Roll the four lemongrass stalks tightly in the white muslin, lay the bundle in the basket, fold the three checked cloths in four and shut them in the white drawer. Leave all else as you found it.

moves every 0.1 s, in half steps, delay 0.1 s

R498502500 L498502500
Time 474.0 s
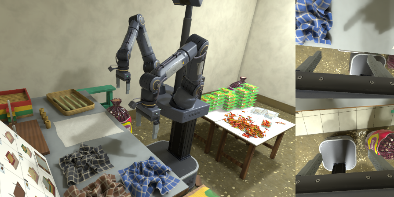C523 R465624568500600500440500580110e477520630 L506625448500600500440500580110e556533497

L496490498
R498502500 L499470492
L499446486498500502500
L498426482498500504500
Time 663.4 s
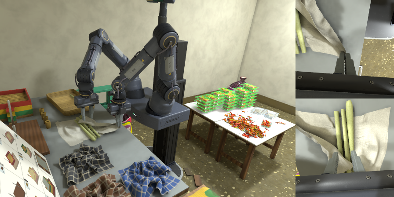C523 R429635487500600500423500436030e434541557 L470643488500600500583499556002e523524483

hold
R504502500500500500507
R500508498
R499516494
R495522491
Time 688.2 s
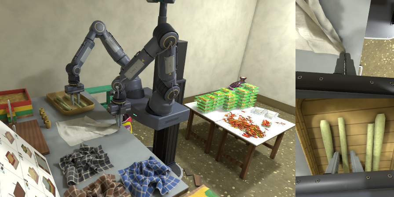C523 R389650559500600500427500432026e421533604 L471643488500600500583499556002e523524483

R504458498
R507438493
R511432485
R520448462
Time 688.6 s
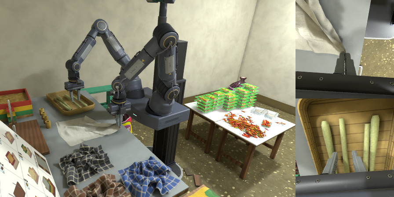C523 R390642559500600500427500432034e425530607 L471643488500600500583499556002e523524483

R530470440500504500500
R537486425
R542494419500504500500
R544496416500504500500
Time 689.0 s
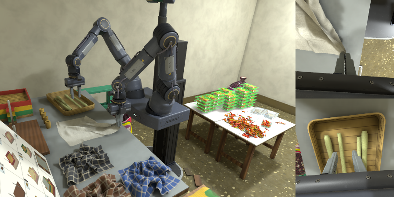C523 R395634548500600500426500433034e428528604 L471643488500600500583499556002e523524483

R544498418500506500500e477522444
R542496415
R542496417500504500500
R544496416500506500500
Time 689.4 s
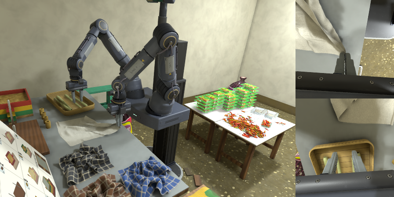C523 R403633531500600500423500436034e426530593 L470643488500600500583499556002e523524483

R544496416
R542496419500504502500
R539496425500504502500
R532498441498504500500
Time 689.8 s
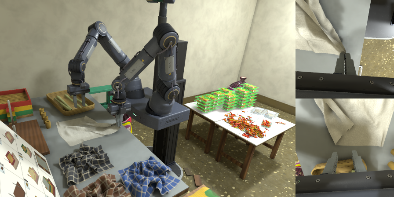C523 R411632514500600501421500438034e427533580 L471643488500600500583499556002e523524483

R519500464
R510500483
hold
hold
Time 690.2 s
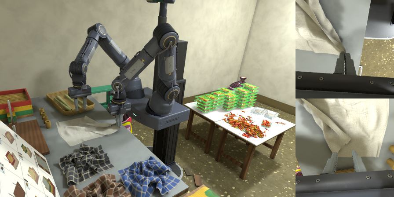C523 R415632505500600500420500440034e428535573 L470643488500600500583499556002e523524483

hold
L504522500
L506538503
L506532503
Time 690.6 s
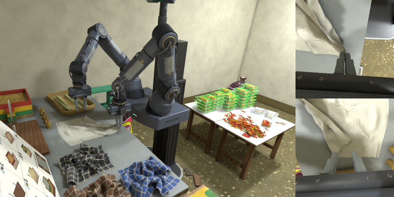C523 R416632505500600500420500440034e428535573 L471645488501600501583499556002e522524483

hold
hold
hold
L502502500500500502522
hold
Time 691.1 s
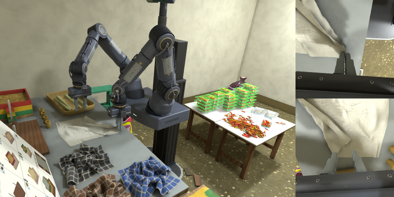C523 R415632505500600500420500440034e428535573 L471648488500600501583499556002e519526482

hold
hold
hold
hold
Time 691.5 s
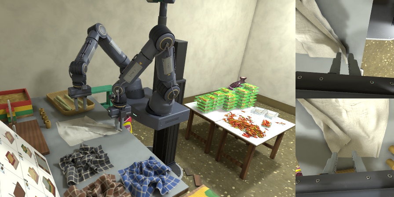C523 R415632505500600500420500440034e428535573 L471648488500600500583500556023e519526482

hold
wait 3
R494502497500500500496 L504480500
R482502494 L502460498
R469504493500502500500 L485454487
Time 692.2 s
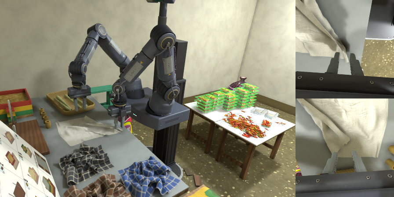C523 R414632504500600500420500440034e428535573 L471645488500600500583500556024e520525483

R459504490500504502496 L464466473
R455506488 L442480458
R457506488 L430492451
R457504490500502500500 L424498449
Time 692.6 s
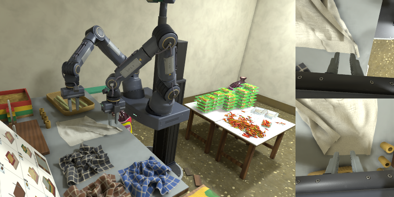C523 R405633502500600500419500441026e425538572 L462638482500600500583500556024e522525482

R459504490 L425498447
R457504488500502500500 L425498445
R457506488500502500497 L427498447
R459504490 L423498447
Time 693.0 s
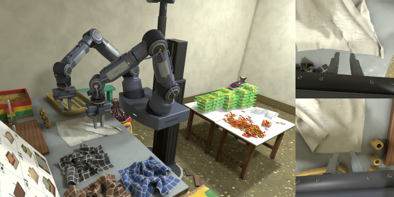C523 R396633500500600500418500442026e422543569 L445638471500600501583500556024e512531477

R461506490500502502500 L423498447
R465510491 L425498447
R472516493500502500500 L428498449
R482526494 L432504454
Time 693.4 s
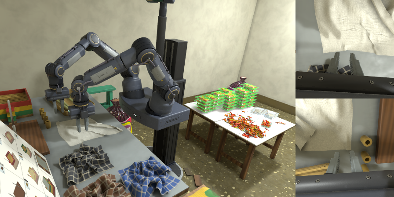C523 R387635498500600500418500443023e419547567 L429637460500600501583500556024e501539473

R492534497 L445512463
R500532500 L468522475
R502522500 L491526489
L502520498
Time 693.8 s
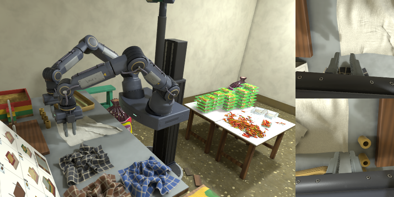C523 R385641497500600500418500443023e417551565 L419640453500600501583499556024e492549471

R504504500
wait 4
R504500500
hold
L504500502
R504500500
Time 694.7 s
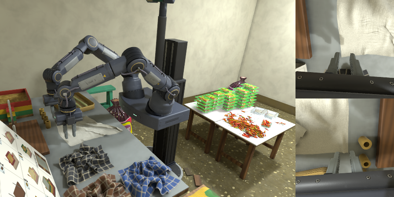C523 R385642497500600500418500443023e417552564 L419642453500600500583500556024e491550470

L504500500
hold
R504504500 L506506499500500498500
R504512502502500498500 L506512497
R502522504504500496500 L507522495502500496500
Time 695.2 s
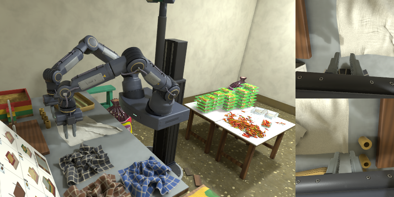C523 R385642497500600500418500443023e417552564 L419642453501600500583499556024e491550470

R502528504505500494500 L507528491505500494500
R502532504505500494500 L509534493505500494500
R504534502 L506534497
R504528500 L504530500
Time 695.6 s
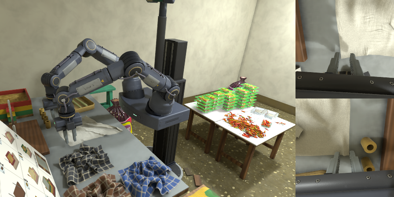C523 R385648498504600503418505443023e415556562 L420648451504600503583495556024e488554469

R504520500 L504520500
R502512502 L504512500
hold
hold
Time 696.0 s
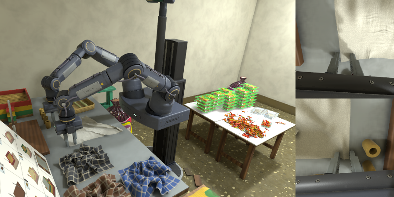C523 R385651498504600503418505443023e414558561 L420651451504600503583495556024e487556468

R502504500500500500494 L504504500500500500494
hold
R504504502500500500494 L504504500500500500494
R504504502
R504504502500500500494 L504504500500500498494
hold
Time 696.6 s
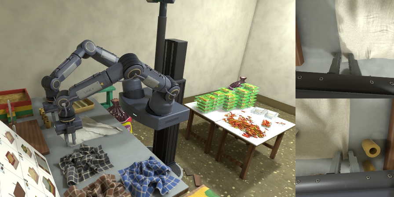C523 R385651498504600503418505443017e414558562 L419651451504600503583495556018e487556468

R504504500502500500496 L506502501500500500496
hold
R504504500500500500497 L504502500500500500497
hold
